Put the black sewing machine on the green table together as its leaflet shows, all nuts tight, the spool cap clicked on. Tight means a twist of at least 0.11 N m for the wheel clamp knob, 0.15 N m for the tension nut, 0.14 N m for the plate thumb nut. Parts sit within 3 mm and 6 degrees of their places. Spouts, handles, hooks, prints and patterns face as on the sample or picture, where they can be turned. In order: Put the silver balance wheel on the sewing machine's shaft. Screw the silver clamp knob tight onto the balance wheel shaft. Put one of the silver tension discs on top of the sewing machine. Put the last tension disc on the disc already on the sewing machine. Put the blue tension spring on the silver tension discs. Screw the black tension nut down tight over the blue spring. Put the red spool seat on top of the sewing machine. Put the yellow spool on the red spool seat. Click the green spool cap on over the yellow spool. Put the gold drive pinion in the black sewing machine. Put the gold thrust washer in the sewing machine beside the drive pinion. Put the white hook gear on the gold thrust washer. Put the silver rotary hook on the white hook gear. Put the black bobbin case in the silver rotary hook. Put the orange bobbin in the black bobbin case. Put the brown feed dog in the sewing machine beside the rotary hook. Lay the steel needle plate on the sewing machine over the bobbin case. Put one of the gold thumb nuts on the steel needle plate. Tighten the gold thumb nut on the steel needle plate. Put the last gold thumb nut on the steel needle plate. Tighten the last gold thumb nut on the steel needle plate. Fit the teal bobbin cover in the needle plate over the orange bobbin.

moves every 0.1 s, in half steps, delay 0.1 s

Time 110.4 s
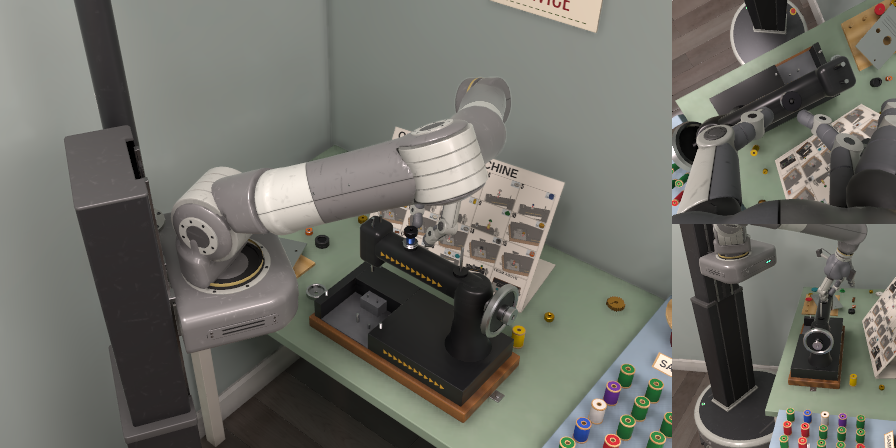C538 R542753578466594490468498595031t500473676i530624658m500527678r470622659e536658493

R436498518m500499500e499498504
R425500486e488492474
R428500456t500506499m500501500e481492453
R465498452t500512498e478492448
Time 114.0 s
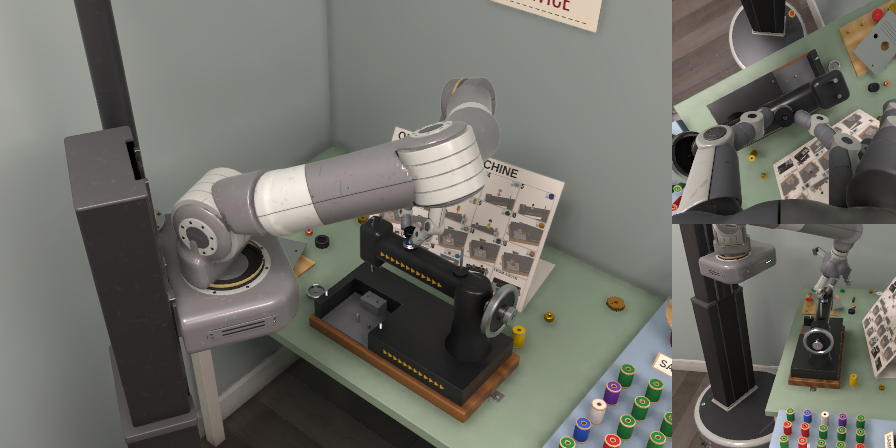C538 R535753577467594490468498595028t500473676i530624657m500525678r470622659e536658492

R519500533
R467500517e503504507
R431498485e492498474
R426498456e481492453
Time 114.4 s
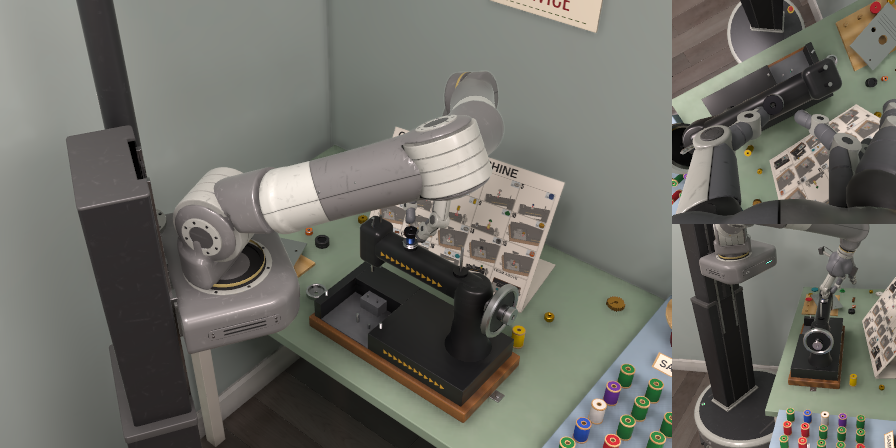C538 R536753581468594490468499595038t500464677i530624657m500525678r470622659e537658497

R463500452t500511498e477492450
R523502457t500505499e484496463
R562500479t500501500e499502494
R573500513e516508529
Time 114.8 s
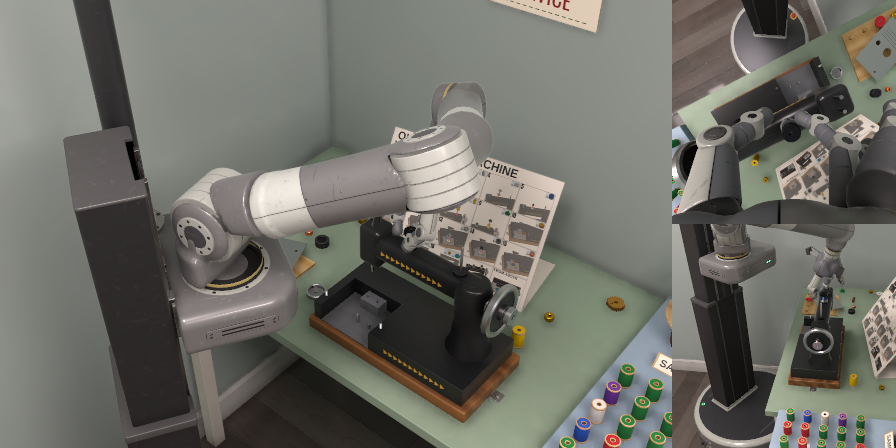C538 R532753572467594491468498595031t500473676i530624657m500528679r470622659e533656487

R566502543m500491498e523510548
R528502551m500485497e521510550
R477500543m500494499e513506534
R434498518m500499500e499498504
